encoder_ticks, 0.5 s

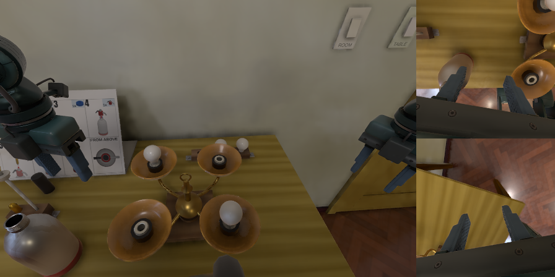R joints 122 68 -117 114 -79 88 93, 401 -321 215, 1 0 -100, -76 -64 -1, 54. L joints 122 75 -106 128 -75 97 -133, 331 301 247, 0 0 -100, -9 -100 0, 62. Torso joints 350. Base. Camera 115 7 528, 77 7 -63, 9 -100 0
3436,2826,721,3346,1152,3051,3103,54,3439,2907,844,3504,1200,3156,537,62,350,0,0,2048

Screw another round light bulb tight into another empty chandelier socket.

3436,2826,721,3346,1151,3051,3104,54,3439,2907,844,3504,1200,3156,537,62,350,0,0,2235
